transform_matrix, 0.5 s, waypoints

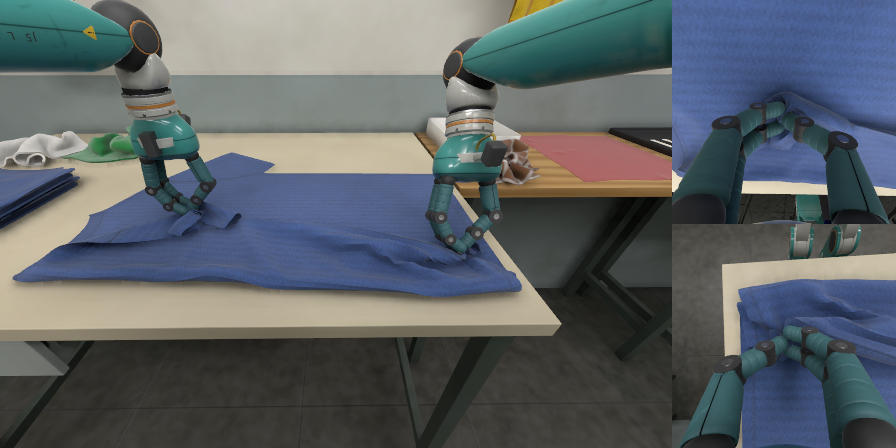R 500 -182 810, -47 0 -88, -1 100 0, 0, tips 0 -4 142, 12 7 145, -12 7 145. L 592 247 817, 0 -1 -100, 1 -100 1, 0, tips 0 6 142, 12 -7 144, -12 -7 144. Base. Head 0 35. Camera 196 0 1059, 81 0 -58, 0 -100 0
right matrix: -0.882 -0.006 -0.472 0.500 -0.007 1.000 -0.001 -0.182 0.472 0.003 -0.882 0.810; gripper: 0.000; thumb: 0.000 -0.004 0.142; index: 0.012 0.007 0.145; middle: -0.012 0.007 0.145
left matrix: 1.000 0.007 0.001 0.592 0.007 -1.000 -0.011 0.247 0.001 0.011 -1.000 0.817; gripper: 0.000; thumb: 0.000 0.006 0.142; index: 0.012 -0.007 0.144; middle: -0.012 -0.007 0.144
base: 0.000 0.000 0.000
head: -0.001 0.619

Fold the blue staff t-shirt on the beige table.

right matrix: -0.882 -0.006 -0.472 0.490 -0.007 1.000 0.000 -0.183 0.472 0.003 -0.882 0.827; thumb: 0.000 0.015 0.130; index: 0.012 -0.010 0.136; middle: -0.012 -0.011 0.136
left matrix: 0.995 0.008 -0.095 0.568 0.007 -1.000 -0.011 0.247 -0.095 0.011 -0.995 0.852; thumb: 0.000 -0.013 0.130; index: 0.012 0.009 0.136; middle: -0.012 0.009 0.137
